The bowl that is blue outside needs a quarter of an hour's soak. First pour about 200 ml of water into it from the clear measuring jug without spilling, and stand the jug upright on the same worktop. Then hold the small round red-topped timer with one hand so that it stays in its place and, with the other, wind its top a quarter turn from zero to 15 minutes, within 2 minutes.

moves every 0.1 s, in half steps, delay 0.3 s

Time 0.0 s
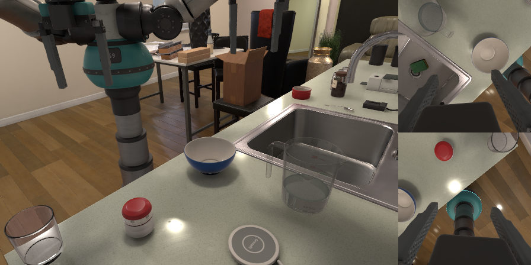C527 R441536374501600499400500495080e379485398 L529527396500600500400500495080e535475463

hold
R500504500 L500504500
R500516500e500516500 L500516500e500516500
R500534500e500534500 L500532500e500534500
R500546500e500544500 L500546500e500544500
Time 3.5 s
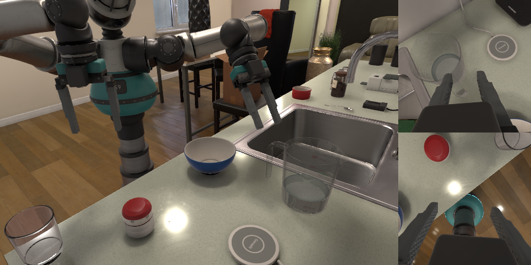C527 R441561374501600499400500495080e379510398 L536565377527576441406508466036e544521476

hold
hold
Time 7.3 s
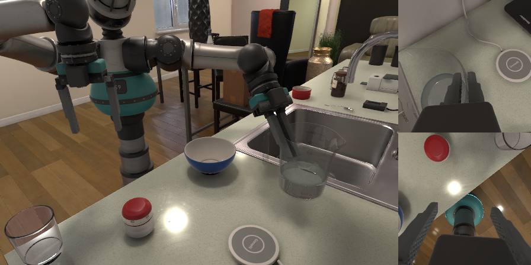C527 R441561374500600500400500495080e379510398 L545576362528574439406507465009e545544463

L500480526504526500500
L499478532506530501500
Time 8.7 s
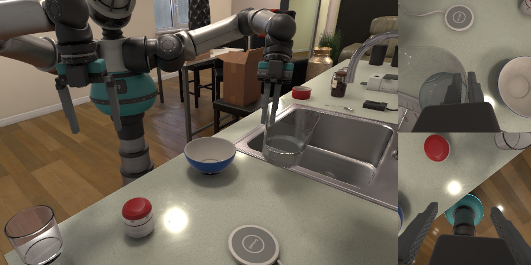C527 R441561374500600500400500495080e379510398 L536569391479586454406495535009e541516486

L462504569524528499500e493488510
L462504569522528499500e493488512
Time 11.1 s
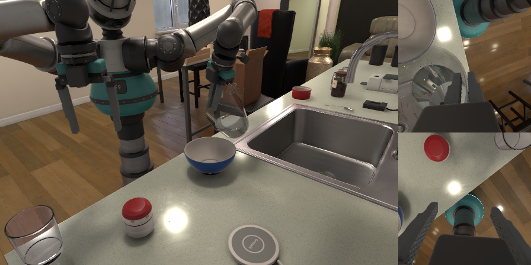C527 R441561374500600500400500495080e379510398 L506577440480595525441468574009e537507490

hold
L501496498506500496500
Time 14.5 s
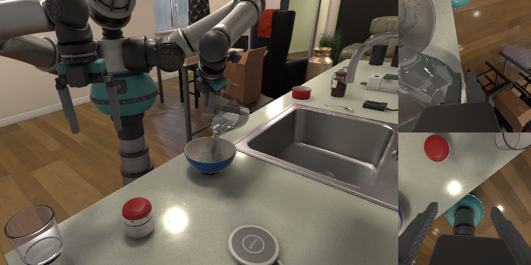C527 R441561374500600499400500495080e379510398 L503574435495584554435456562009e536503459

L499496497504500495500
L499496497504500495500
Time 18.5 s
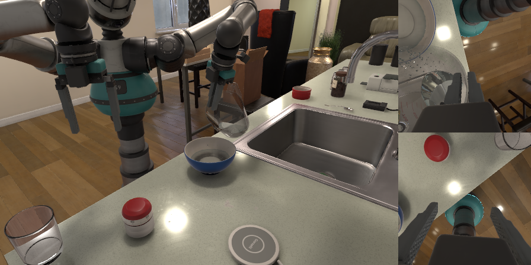C527 R441561374500600500400500495080e379510398 L506576440481595526441468574009e537508489

hold
hold
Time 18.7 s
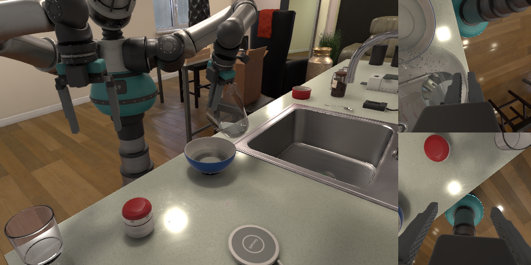C527 R441561374500600499400500495080e379510398 L506577440480595526442468574009e537508489

hold
hold
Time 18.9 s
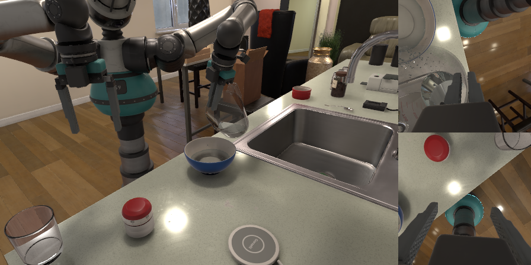C527 R441561374500600500400500495080e379510398 L506576440480595525442468574009e537508489

hold
hold
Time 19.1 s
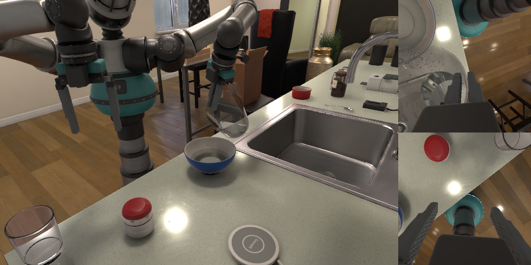C527 R441561374500600499400500495080e379510398 L506576440480595525442468574009e537508489

hold
hold
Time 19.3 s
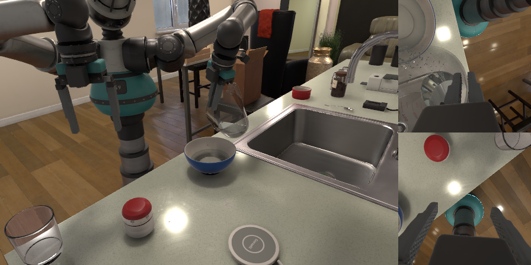C527 R441561374500600500400500495080e379510398 L506576440480595526442468574009e537508489

hold
hold
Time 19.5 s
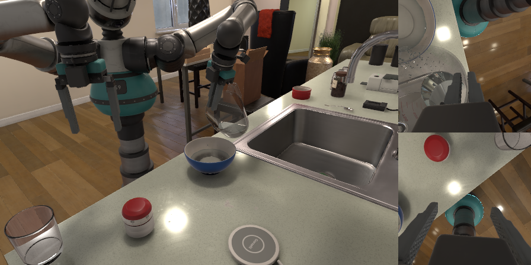C527 R441561374500600500400500495080e379510398 L506576440480595526442468574009e537508489

hold
hold
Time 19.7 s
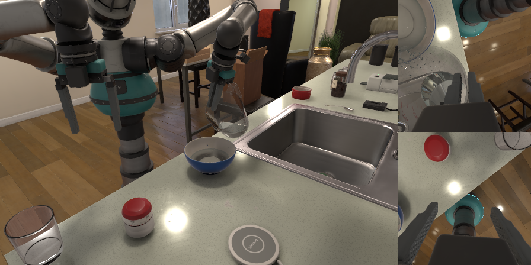C527 R441561374500600500400500495080e379510398 L506576440480595526442468574009e537508489

hold
hold
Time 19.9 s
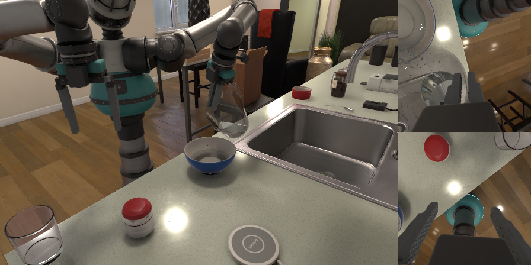C527 R441561374500600500400500495080e379510398 L506576440480595526442468574009e537508489

hold
hold
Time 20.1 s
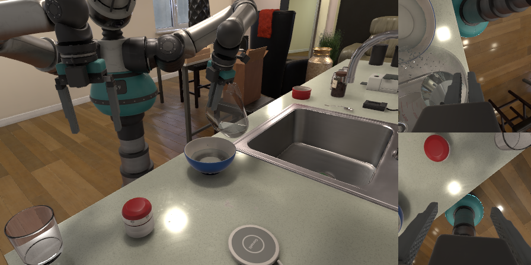C527 R441561374500600500400500495080e379510398 L506576440480595526442468574009e537508489

hold
hold
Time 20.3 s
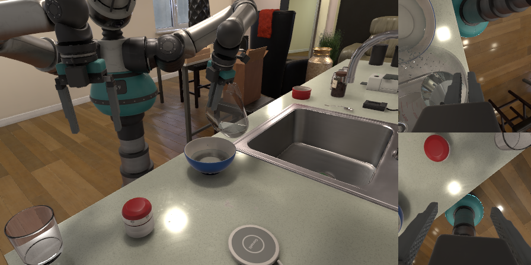C527 R441561374500600500400500495080e379510398 L506576440480595526442468574009e537508489

hold
hold
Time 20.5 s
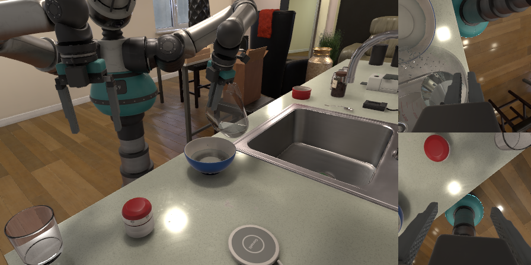C527 R441561374500600500400500495080e379510398 L506576440480595526442468574009e537508489

hold
hold
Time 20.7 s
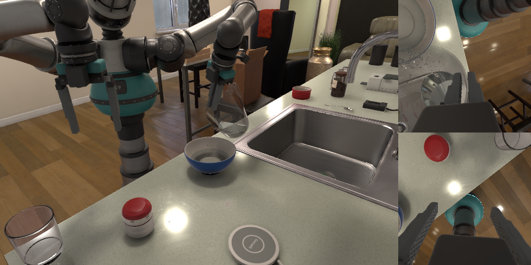C527 R441561374500600500400500495080e379510398 L506576440480595526442468574009e537508489

hold
L513494484493500501500
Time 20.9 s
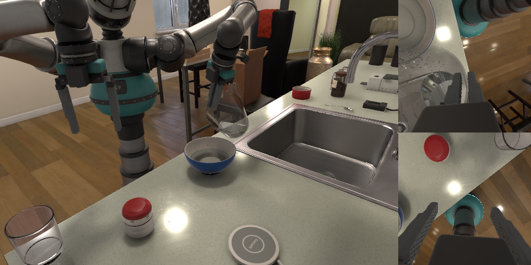C527 R441561374500600500400500495080e379510398 L506576440480595526442468574009e537508489

L528488464487500505500
L544484447482500507500
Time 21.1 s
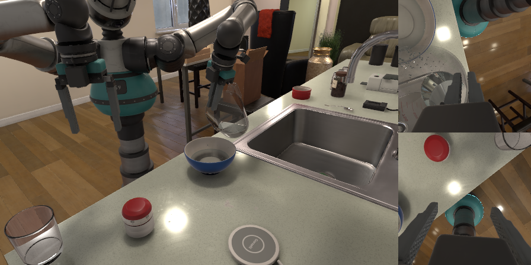C527 R441561374500600500400500495080e379510398 L506576440480595526442468574009e537508489

L551482435479500508500
L556478430476500510500
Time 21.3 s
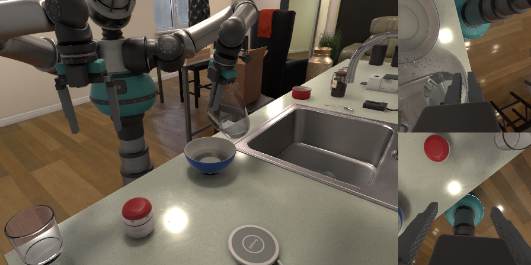C527 R441561374500600499400500495080e379510398 L508576438479595522442470576009e537508490

L555478428474500511500
L550482423471500512500
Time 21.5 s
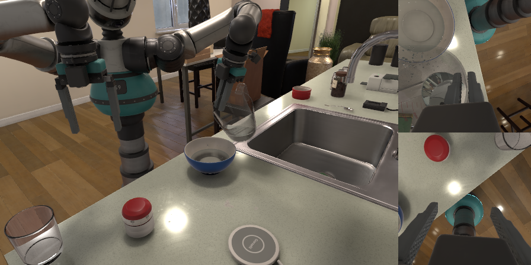C527 R441561374500600499400500495080e379510398 L513574432475596515443473578009e538510490

L545486419471500512500
L539488414469500513500
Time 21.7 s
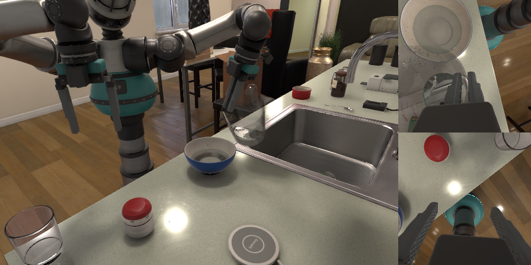C527 R441561374501600499400500495080e379510398 L519572424470595507444477580009e539513488

L533490412468498515500
L524496412468498515500
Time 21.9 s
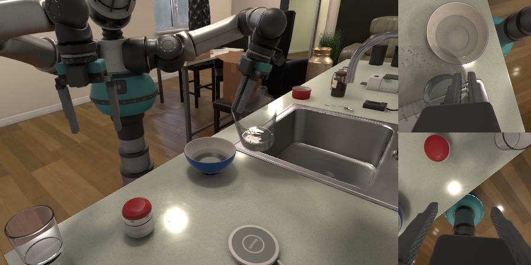C527 R441561374501600499400501495080e379510398 L524570415465594497446483582009e541516486

L513502414466500514500
L493518423469500513500
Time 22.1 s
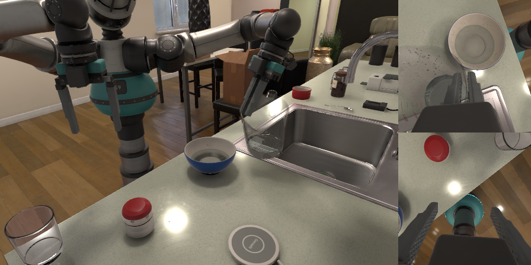C527 R441561374501600499400500495080e379510398 L528569405460590486446489584009e543521482

L475534437474498511500
L473544460482498507500
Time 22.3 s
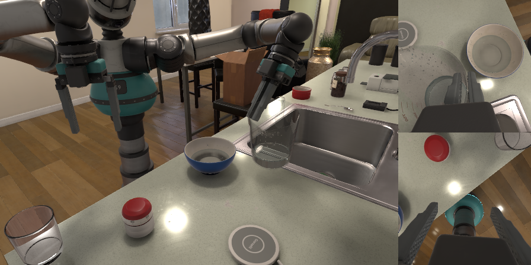C527 R441561374501600499400500495080e379510398 L530569396454585475446496584009e545525478

L482546481490500504500
L492540494
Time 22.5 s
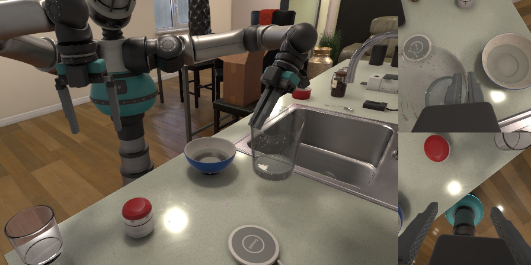C527 R441561374500600499400500495080e379510398 L528572388450579466447502585009e545529475

L496530498
L499516502
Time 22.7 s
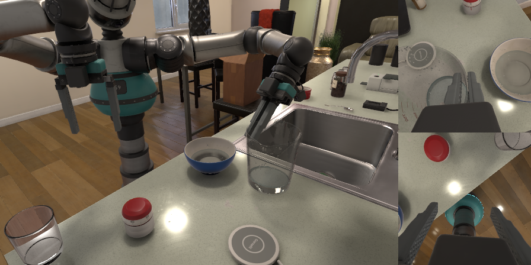C527 R441561374500600500400500495080e379510398 L525577384448576461446506584009e545530475

hold
hold
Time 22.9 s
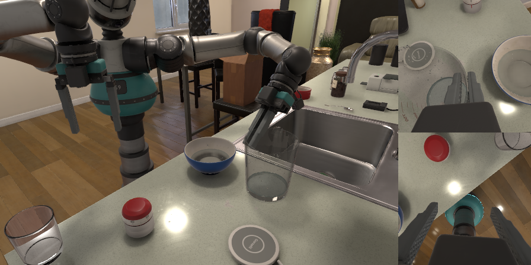C527 R441561374500600500400500495080e379510398 L525582384447575461446506584009e546530474

L500498500498500499500
hold
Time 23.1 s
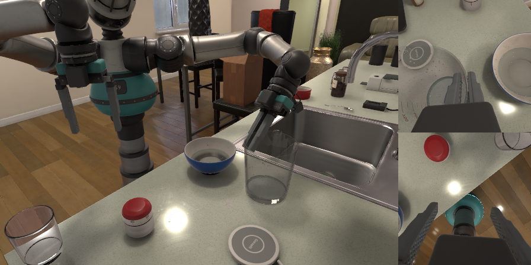C527 R441561374500600500400500495080e379510398 L525583384447575461446506584009e546531474

hold
hold
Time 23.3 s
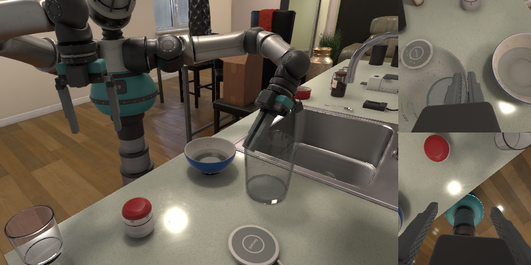C527 R441561374500600500400500495080e379510398 L525583384447575461446506584009e546531474

L500502500
L500508500
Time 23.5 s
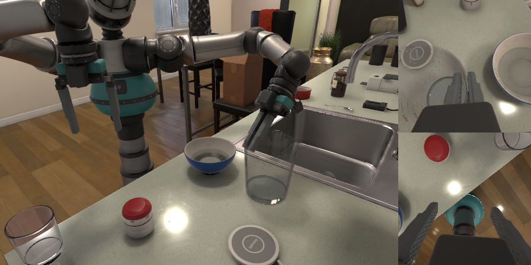C527 R441561374500600500400500495080e379510398 L525583384447575461446506584009e546531474

L500510500
L500510500
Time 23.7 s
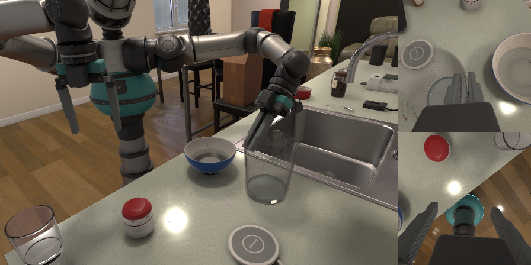C527 R441561374500600500400500495080e379510398 L525583384447575461446506584009e546531475

L500510500
L499498502
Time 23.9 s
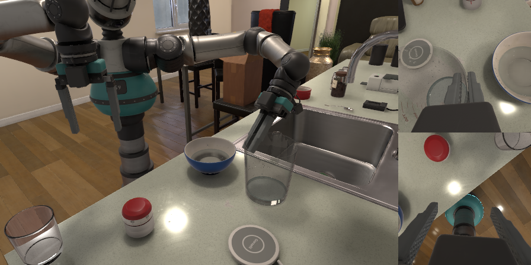C527 R441561374500600500400500495080e379510398 L525584384447575461446506584009e546531474

hold
hold
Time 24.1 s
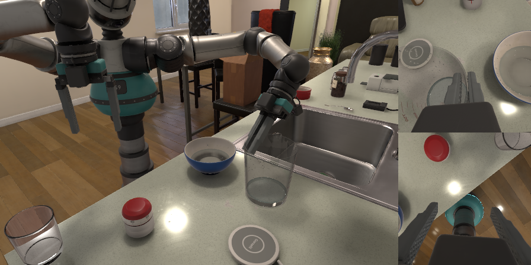C527 R441561374500600499400500495080e379510398 L525585384447575460446507584009e546531474

L500498500
hold
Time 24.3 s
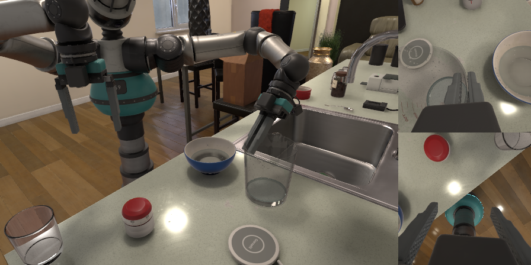C527 R441561374500600500400500495080e379510398 L525585384447575460446507584009e546531474

hold
L500500500500500500527
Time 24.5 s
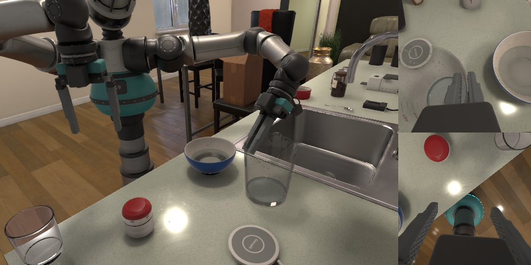C527 R441561374500600500400500495080e379510398 L525585384447575460446507584009e546531474

hold
hold
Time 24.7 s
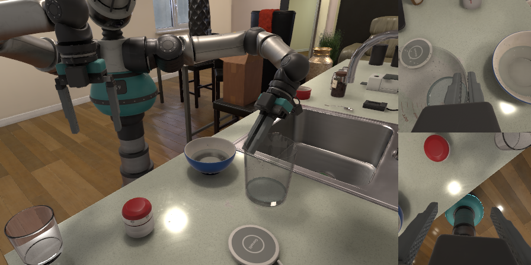C527 R441561374500600500400500495080e379510398 L525585384447575461446506584009e546531474

hold
hold
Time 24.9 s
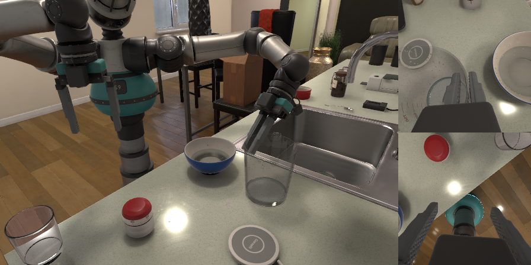C527 R441561374500600499400500495080e379510398 L524585384447575461446506584016e546531474

hold
hold
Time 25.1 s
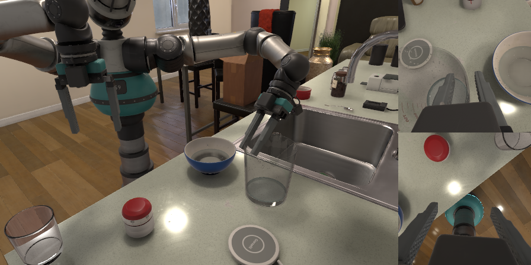C527 R441561374500600499400500495080e379510398 L524585384447575461446506584034e546531474

hold
R501506498500508496500 L513482510
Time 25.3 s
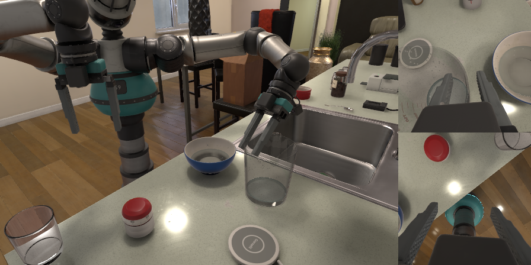C527 R441561374500600499400500495080e379510398 L525585384447575461446507584036e546531474

R503510497498516490500 L526462520
R503516497497522488500 L538444529
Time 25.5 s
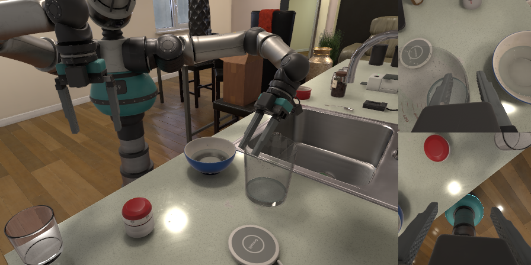C527 R441561374500600499400500495080e379510398 L525585384447575461446507584036e546531474

R504518495498526484500 L538436533498502499507
R503520493497530481500 L509450515499508491500
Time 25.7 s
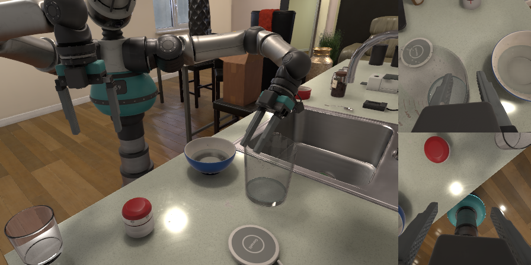C527 R442562373504600499400504501080e377511398 L527581386447575461446507584036e545529476

R503520493497530481500 L470472489503514482510
R504522491496530483500 L439498470506518476500
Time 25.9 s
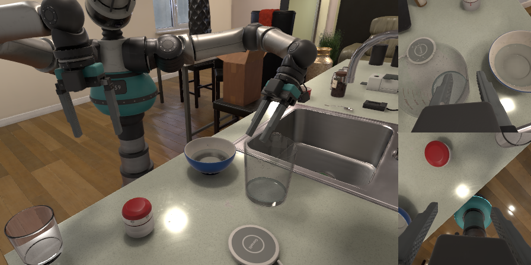C527 R442564373508600497401508508080e375511398 L531576388447575460446507584036e545528477

R504522491496530483500 L426516460505520474507
R506520492497530481500 L420522458504520476500
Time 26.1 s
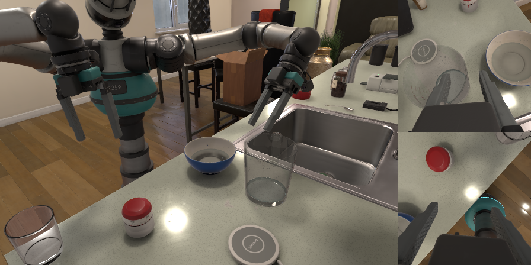C527 R442566372514599495403515520080e371513398 L531571389449578462450509586047e545526479

R504518491498530480500 L419522455504520476508
R503518493500528480500 L422520454504520476500
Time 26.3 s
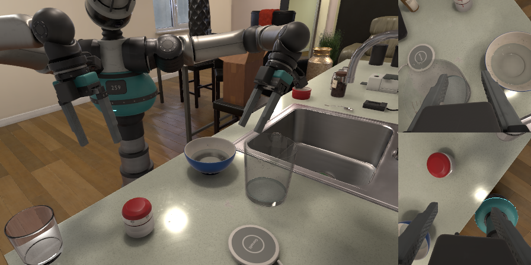C527 R443568371520598491407521530080e368515398 L523571386455583467457512590054e545529474

R505520493502528479500 L422520454506520476507e468556391
R505520493504528480500 L422520454506522476500e459534391
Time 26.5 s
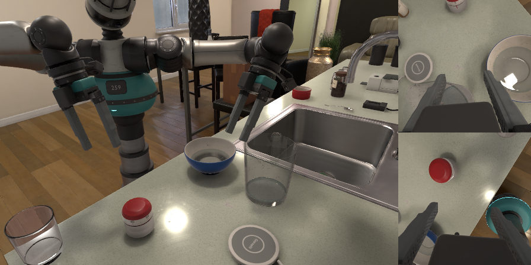C527 R444571370527595487415530542080e363517399 L512574380462588473468515593064e545542460

R503520493505526478500 L420520453508522477506
R503520493505526478500 L419520455509522478500e446506401
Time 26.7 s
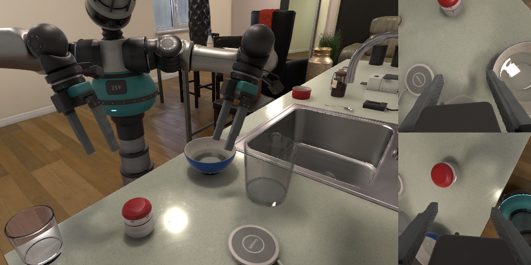C527 R444573369533593484422536551080e360519399 L504576375468592477476516596071e542549448

R503518493505526478500 L419518455509522480503e444490411
R504518495505528478500 L421518456509524480500e438478415
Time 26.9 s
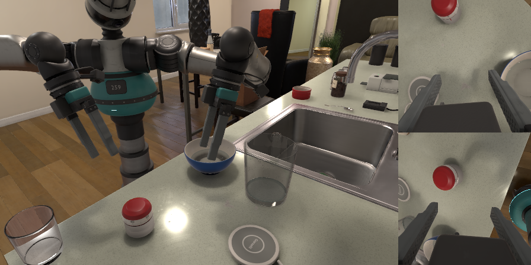C527 R444574369537591483429540558080e358520400 L497577371473594480484516597075e539550442

R505518493505528478500 L421520456509524480500e432466419
R503518493505526478500 L421518456510522482500e427458426
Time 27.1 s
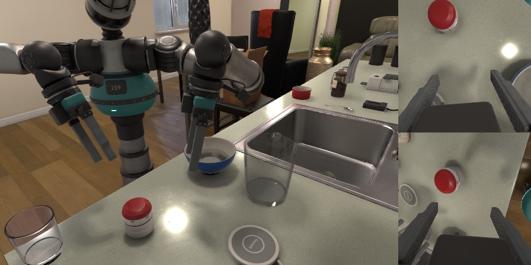C527 R445576368543588480438544565080e355523400 L488579367480597486493513599080e533551431

R503518493508524477500 L427516458510522482500e421462434
R503518493510524476500 L439514465508518486500
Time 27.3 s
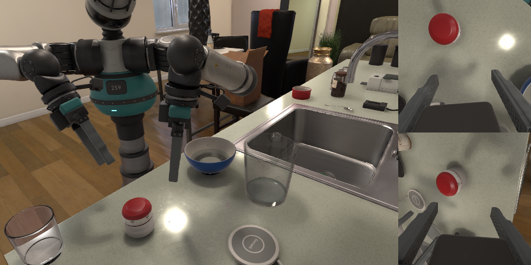C527 R445579367549584476452549573080e351527401 L477582361488599492505509599080e522547417

R503518493511522474500 L453510473507514490500
R504518495511522474500 L476506485
